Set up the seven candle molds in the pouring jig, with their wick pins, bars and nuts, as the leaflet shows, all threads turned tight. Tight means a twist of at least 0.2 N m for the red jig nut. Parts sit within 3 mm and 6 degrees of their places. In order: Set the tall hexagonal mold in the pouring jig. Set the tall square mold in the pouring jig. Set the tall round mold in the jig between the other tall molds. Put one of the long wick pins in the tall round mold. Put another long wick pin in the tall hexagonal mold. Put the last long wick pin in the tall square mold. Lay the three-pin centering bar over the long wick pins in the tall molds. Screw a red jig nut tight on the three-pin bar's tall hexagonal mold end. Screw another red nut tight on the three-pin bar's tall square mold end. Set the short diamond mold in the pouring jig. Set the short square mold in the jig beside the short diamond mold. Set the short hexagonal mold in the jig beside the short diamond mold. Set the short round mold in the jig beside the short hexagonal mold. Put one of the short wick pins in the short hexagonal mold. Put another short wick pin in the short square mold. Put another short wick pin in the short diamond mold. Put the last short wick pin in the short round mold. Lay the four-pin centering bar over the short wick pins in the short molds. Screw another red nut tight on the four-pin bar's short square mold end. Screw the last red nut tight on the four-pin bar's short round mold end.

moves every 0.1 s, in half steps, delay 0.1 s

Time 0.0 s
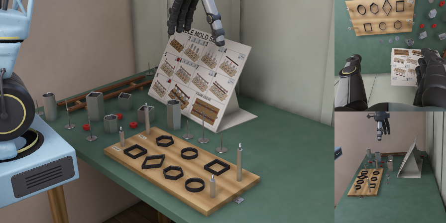C525 R517585568500600499444500583152t500408676i530590678m500590678r470590678e431476501

hold
B495500500
B484500500
B474500500
B473500500
B483500500
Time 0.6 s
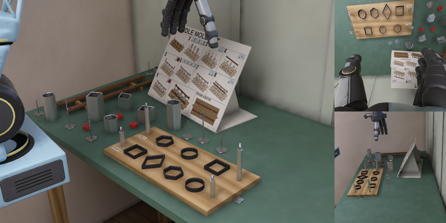C525 R510585564500600499444500583152t500408676i530590678m500590678r470590678e426476498

hold
hold
hold
hold
Ri500502499r500502499
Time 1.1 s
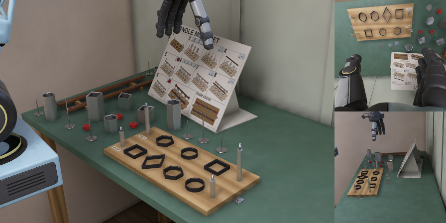C525 R508585562500600499444500583152t500408676i530590678m500590678r470590678e423476495

Ri500509496r500509496
Ri500517491r500517491
Ri500523488r500523488
Ri500519488r500519488
Ri500516489r500516489
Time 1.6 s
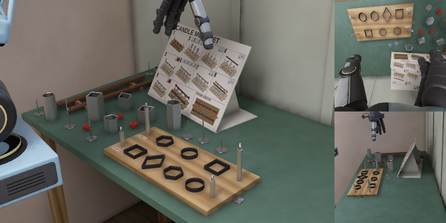C525 R508585562500600499444500583152t500407676i530612668m500590678r470612668e423476495

Ri500506495r500506495
Ri500507494r500507494
Ri500505496r500505496
R497508506t500503500i500506494m500498500r500506494
R494526520500504500500t500506500m500494500
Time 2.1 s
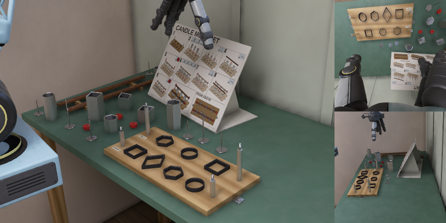C525 R508585562500600499444500583152t500407676i530620661m500590678r470620661e423476495

R490550538501508501500t500509500m500491500
R485580554501510501500t500510500m500490500
R479602562501510501500t500510499m500490499
R477610568503510500500t500509499m500490499
R478610569503510500500t500507500m500490500
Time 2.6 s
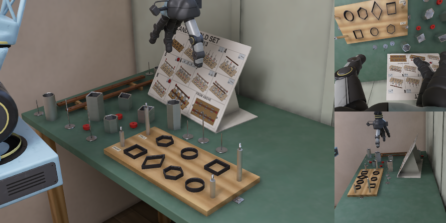C525 R505604574499600500450499587130t500421676i530624657m500575678r470624657e430480502

R479612568503512500500t500506500m500490500
R479614568504512499500t500506500m500489500
R478610566504510499500t500507500m500489500
R478598561504510499500t500508500m500489500
R484578546503508500500t500508500m500489500
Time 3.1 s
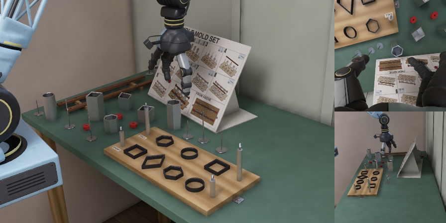C525 R499633592498600501460498591105t500431676i530624657m500559678r470624657e443490518

R490552530t500509500m500488500
R496522513501502499500t500509499m500488500
Rt500509499m500488500
Rt500509500m500489500
R500500500t500509500m500495500
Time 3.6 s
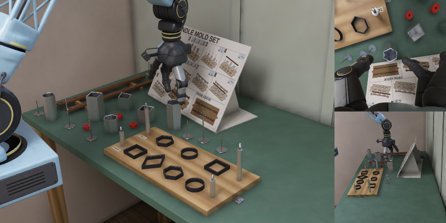C525 R497642597499600502463498593075t500443676i530624657m500541678r470624657e447495526

Rt500510500m500496500
Rt500511500
Rt500512500
Rt500502500i500500501m500495499r500500501
Rt500508499i500498503m500485497r500498503
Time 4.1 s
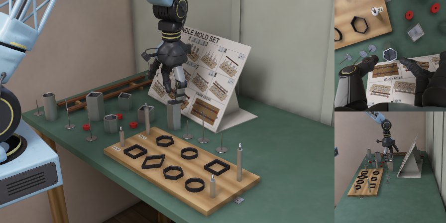C525 R497642598499600502463497593056t500457676i530625657m500536678r470625656e447495526

Rt500502500i500500501m500501500r500500501
Rm500503501
R500504500t500502500m500508501
R500522500
R499540501t500502500m500502500
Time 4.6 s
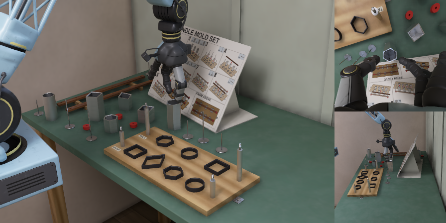C525 R497643598499600502463497593051t500460676i530624657m500535678r470624657e447495526

R499548501
R500542500
R501524499
hold
R500500500
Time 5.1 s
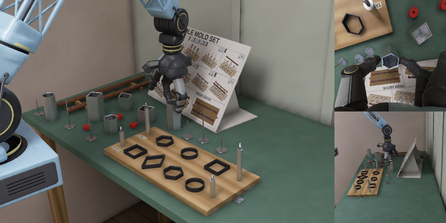C525 R497652598499600502463498593051t500462676i530624657m500536678r470624657e451500530

hold
Rt500502500m500499500
Rt500505500m500496500
hold
Rt500505500m500496500
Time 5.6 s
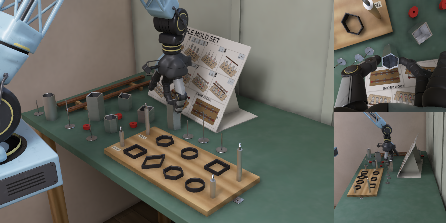C525 R497652598499600502463497593046t500464676i530624657m500533678r470624657e451500530

Rt500505500m500496500
Rt500499500m500496500
Rt500504499i500499501m500494499r500499501
Rt500512497i500495504m500482495r500495504
Rt500520494i500493506m500471490r500493506
Rt500521493i500492506m500470488r500492506
Rt500522493i500492506m500469488r500492506
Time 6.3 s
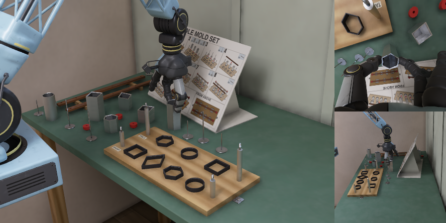C525 R497652598499600502463497593038t500468676i530620661m500529678r470620661e451500530

Ri500492506r500492506
Ri500492505r500492505
Ri500492505r500492505
Ri500492505r500492505
R499494499t500521494i500492505m500470489r500492505
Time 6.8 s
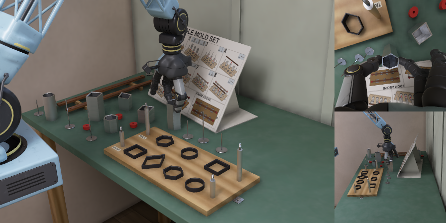C525 R497652598499600502463497593037t500468675i530608669m500529678r470608669e451500530

R497478494500498500500i500492505r500492505
R496460484500496500500
R491444462500488500500
R484438435500482500500t500519494i500499500m500471489r500499500
R480450411500476500500
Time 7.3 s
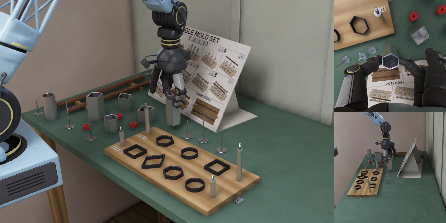C525 R496645594499600502459498591037t500469676i530598675m500529678r470598675e448495525

R476470401500472500500t500518494m500472490
R476498401500472500500i500498501r500498501
R478514409499474501500i500497501m500473490r500497501
R484520429499480501500
R489516452499488501500
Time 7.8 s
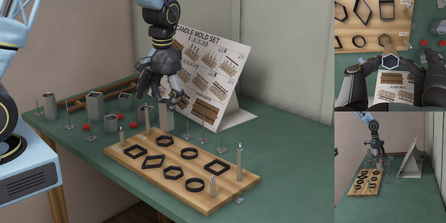C525 R490640570499600503439497579038t500469676i530596676m500529678r470596676e441485508

R493508476499494501500
R499502493
hold
hold
R500512500
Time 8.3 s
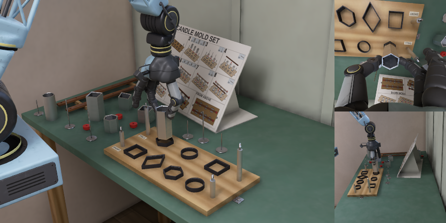C525 R489642564498600502434497575038t500469676i530595676m500529678r470595676e441484505

R500524500
R499530499
R499526499
hold
R500506500
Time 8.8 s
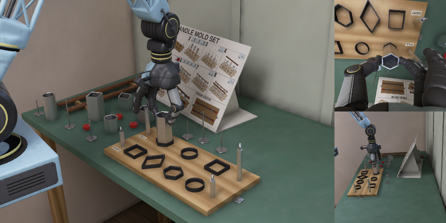C525 R488648564498600502434497575038t500469676i530595676m500529678r470595676e444487508

hold
Rt500518494m500471490
Rt500514496m500478493
Rt500505499m500492498
Rt500499500m500500501
Rm500501500
Rt500499500
Rt500499500m500500499
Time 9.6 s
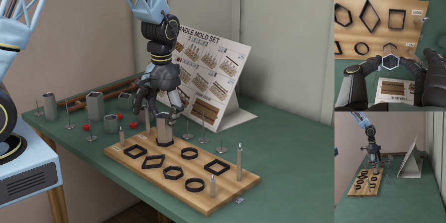C525 R489648564498600502434497575042t500467676i530595676m500532678r470595676e445487508

Rt500497500m500502500
Rt500495500i500510495m500504500r500510495
Rt500495500i500517491m500504500r500517491
Rt500497500i500517490r500517490
R499484501i500516489m500501500r500516489
R497458503500502500500i500514490r500514490
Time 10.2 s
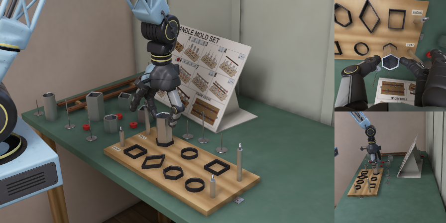C525 R488648564498600502434497575051t500462676i530611667m500536678r470611667e445487508

R480434517500514500500i500511492r500511492
R456420540500530500500i500506495r500506495
R433436566500544500500
R420466578501554501500i500502498r500502498
R416496582500558503500
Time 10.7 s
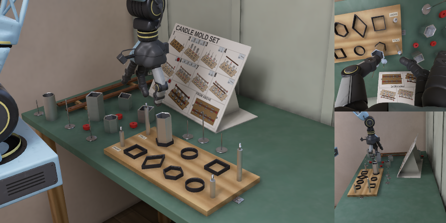C525 R478632573499600503454497589051t500462676i530622660m500536678r470622660e431481506

R418510582500558503500
R417516581500558500500
R420518578500556500500
R418518577501554501500
R421518577501554501500
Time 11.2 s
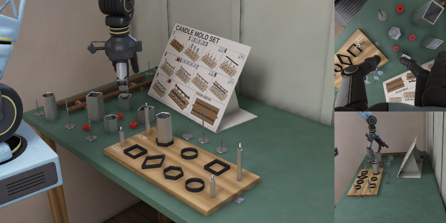C525 R457635595500600502505498600051t500462676i530623659m500536678r470623659e423482519

R421516577501554501500
R420518578501554501500
R418518580501556499500e450520563
R420518575501554499500e445522562
R431514564501546501500
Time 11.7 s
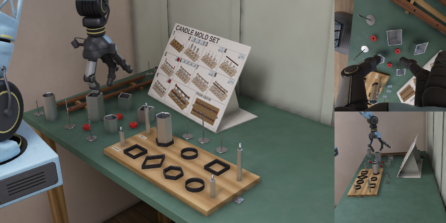C525 R436640615502600502553497585051t500462676i530623659m500536678r470623659e414487535

R453510546501532501500
R479504521503516500500
hold
R500498500500500500500
hold
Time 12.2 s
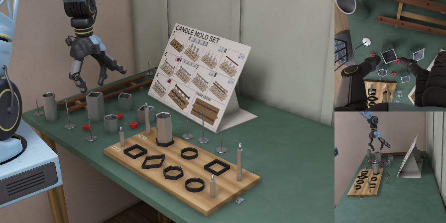C525 R427642623502600503569497572051t500462676i530623659m500536678r470623659e407490543

hold
R500504497500486500500
R501508496500472500500
R504514496500460500500
R506518494500454500500
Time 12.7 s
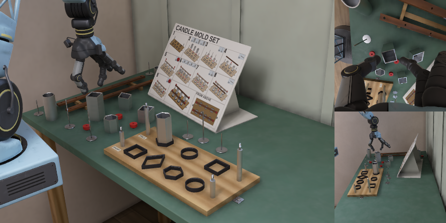C525 R428643623502600502559497581051t500462676i530623659m500536678r470623659e408490543

R504526493500460500500
R503534494501470501500
R501536499501484501500
R501530501501494499500
R500518500
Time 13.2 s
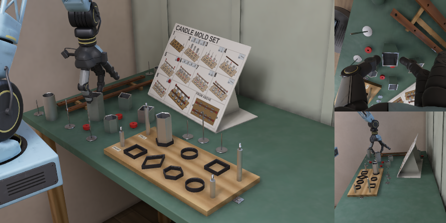C525 R428651622501600503535497594051t500462676i530623659m500536678r470623659e414493545

hold
hold
hold
hold
Rt500503500i500502498m500497500r500502498
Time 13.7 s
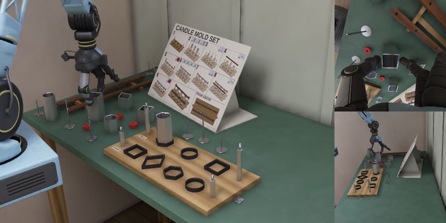C525 R428652622501600503534497594051t500462676i530623659m500536678r470623659e414494547

Rt500505500m500495500
hold
Rt500505500m500495500
Rt500505500m500495500
Rt500501500m500499500
Rt500507498i500501499m500488497r500501499
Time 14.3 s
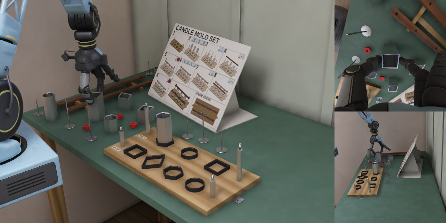C525 R428652622501600503534497594041t500467676i530622659m500531678r470622659e414494547

Rt500515495i500497502m500476492r500497502
Rt500521493i500494505m500468488r500494505
Ri500493506r500493506
Rt500522493i500494504m500469488r500494504
Rt500521493i500495503r500495503
Ri500495503r500495503
Rt500520494i500493504m500470489r500493504
Ri500492504r500492504
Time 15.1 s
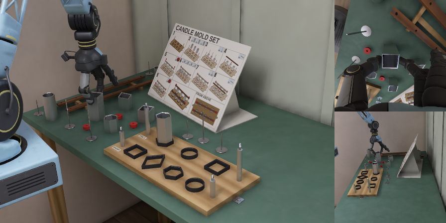C525 R428652622501600503534497594038t500468675i530609669m500529678r470609669e414494547

R503486497
R506464492i500494503m500471489r500494503
R522440476500504500500t500519494i500493503r500493503
R543424455500506500500
R562418437500510500500
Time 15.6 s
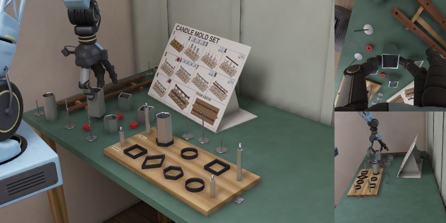C525 R430646620502600503535496594038t500468675i530598675m500529678r470598675e413491541

R570422426500510500500
R576432420499512501500
R580440419499512501500
R582442418499512501500
R580442416497512500500
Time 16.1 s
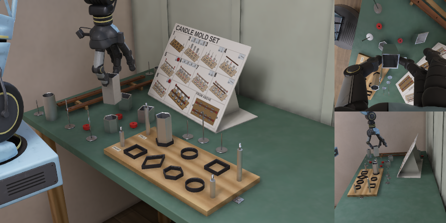C525 R448627601502600504544496590038t500468675i530595676m500529678r470595676e414480519

R582444415497512500500
R583448416499512499500
R586460413500512500500
R587480409499514501500
R590502409497514500500
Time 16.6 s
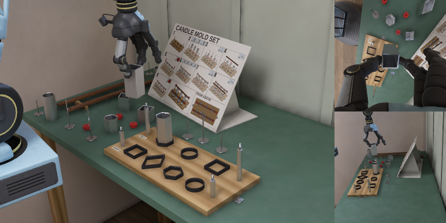C525 R470613579502600504553496585038t500468675i530595676m500529678r470595676e411475503

R590516409497514500500
R589524411499512499500
R587530412499512499500
R585540412499512499500
R580554416499512499500
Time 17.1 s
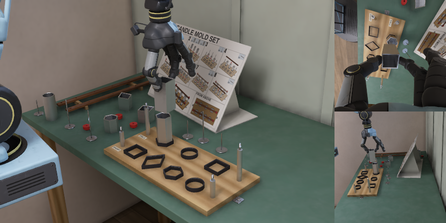C525 R493617555501600503563497578038t500468675i530595676m500529678r470595676e418476500

R579562420499512499500
R579564420499512499500
R577562422499512499500
R575562422500512497500
R564554431500510497500
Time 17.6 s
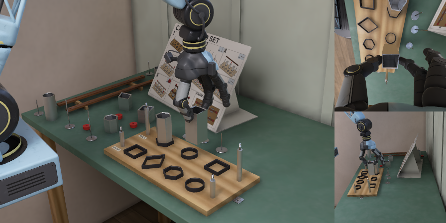C525 R514633534501600502571498570038t500468675i530595676m500529678r470595676e436482503

R550540448500506500500
R530522471500504500500
R511510489
R501500499500500497500
hold
